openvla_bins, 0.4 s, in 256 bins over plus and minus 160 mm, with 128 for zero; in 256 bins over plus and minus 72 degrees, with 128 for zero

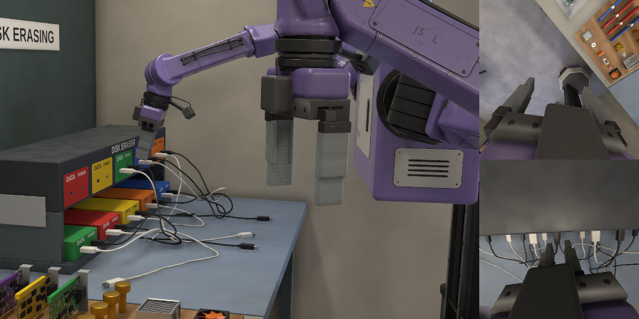R -239 -14 1594, -27 95 17, 5 -16 99, 23. L 67 25 686, -2 99 16, -42 -15 89, 94. Base. Camera 1292, 2 -99 -16

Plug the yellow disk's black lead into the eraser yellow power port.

172 142 145 129 70 119 62 128 128 128 128 128 128 255 128 128 128
